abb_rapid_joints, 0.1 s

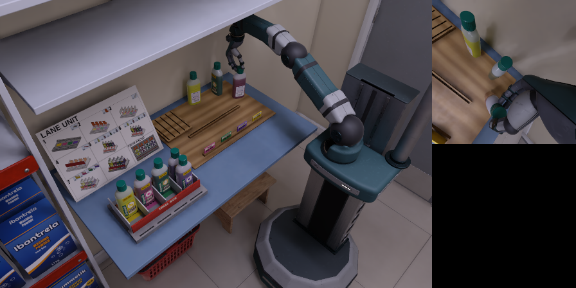R joints 99 59 37 84 -7, -30 -624 1037, 2 60 -80, -3 -80 -60, 33, tips 15 16 124, 21 63 125, 4 63 125. Torso joints 647. Base. Camera 1033 350 2022, -47 -50 -72, -73 68 1
MoveAbsJ [99.2,59.2,37.0,84.1,-6.9], vmax, fine, tool0;
g_MoveTo 32.6;
Set_thumb [15.4,15.7,124.4];
Set_index [21.1,63.4,125.0];
Set_middle [3.7,63.2,125.2];
Set_torso [646.9];
Set_base [0.0,0.0,0.0];

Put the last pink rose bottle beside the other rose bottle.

MoveAbsJ [97.9,59.3,36.9,84.0,-24.9], vmax, fine, tool0;
g_MoveTo 17.6;
Set_thumb [15.1,24.9,123.3];
Set_index [21.1,59.5,123.9];
Set_middle [3.7,61.6,124.5];
